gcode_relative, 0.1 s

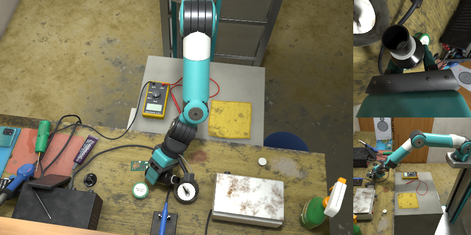R 893 -149 798, 54 -38 -75, 55 -51 66, 44. Camera 1203 -37 1814, -46 -7 -89, -12 99 -1

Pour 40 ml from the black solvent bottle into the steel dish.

G91 G1 X-0.2 Y0.1 Z-0.6 A-0.6 B-0.2 C-0.2 S40.0
